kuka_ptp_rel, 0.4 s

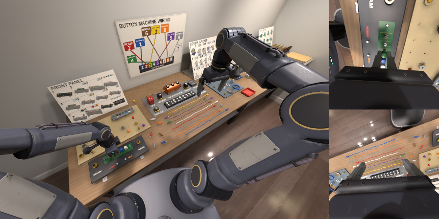R joints 25 2 19 82 -21 94 -8, 380 -367 355, 0 0 -100, 0 100 0, 110. L joints -4 24 8 126 -37 40 -35, 351 164 77, 0 0 -100, 97 24 0, 15. Torso joints 493. Base. Camera 46 -25 704, 62 -20 -75, -31 -95 0

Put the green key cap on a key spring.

L: PTP_REL {A1 -0.09, A2 0.95, A3 -0.52, A4 0.27, A5 -0.94, A6 -1.16, A7 0.79}
L: GRIP(0.0)
